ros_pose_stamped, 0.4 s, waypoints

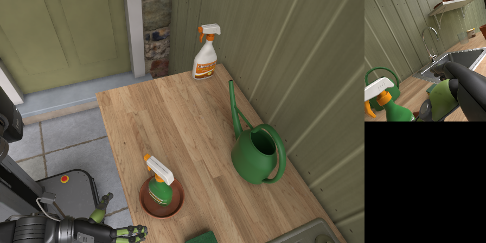R 374 -441 1093, 85 39 -35, 45 -89 11, 83, tips 16 -17 107, 25 115 102, 7 117 104, -11 117 101, -33 111 80. Camera 383 -645 1765, 28 51 -81, 92 -38 8
pose: {position: {x: 0.3736, y: -0.4409, z: 1.0932}, orientation: {x: -0.792, y: -0.223, z: -0.562, w: 0.089}}
gripper: {position: 0.0835}
thumb: {thumb_x: 0.0159, thumb_y: -0.0171, thumb_z: 0.1072}
index: {index_x: 0.0246, index_y: 0.1154, index_z: 0.1019}
middle: {middle_x: 0.0070, middle_y: 0.1168, middle_z: 0.1045}
ring: {ring_x: -0.0112, ring_y: 0.1167, ring_z: 0.1008}
little: {little_x: -0.0326, little_y: 0.1106, little_z: 0.0803}

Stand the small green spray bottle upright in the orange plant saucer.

finished: true
